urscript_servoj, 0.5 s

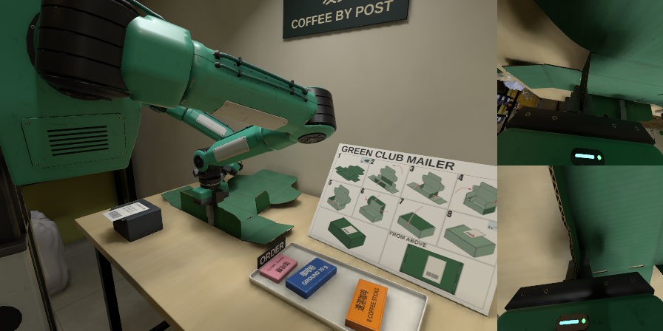R joints 75 4 -116 102 68 -68 4, 386 71 20, 1 -1 -100, 98 20 1, 3. L joints 76 38 -111 74 118 -89 41, 506 276 51, -67 -13 -73, 20 -98 -1, 3. Torso joints 728. Base. Camera 16 -663 436, 55 79 -27, 82 -58 -1
servoj([1.3114, 0.0722, -2.0280, 1.7749, 1.1862, -1.1853, 0.0720]) # right
rq_move(249) # right
servoj([1.3213, 0.6669, -1.9381, 1.2858, 2.0579, -1.5590, 0.7186]) # left
rq_move(248) # left
set_torso([0.728])
set_base([0.000, 0.000, 0.0000])

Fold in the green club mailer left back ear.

servoj([1.2982, 0.0689, -2.0354, 1.7548, 1.1876, -1.1775, 0.0635]) # right
rq_move(255) # right
servoj([1.4056, 0.8279, -2.0048, 1.7033, 1.6729, -1.1895, 1.0276]) # left
rq_move(255) # left
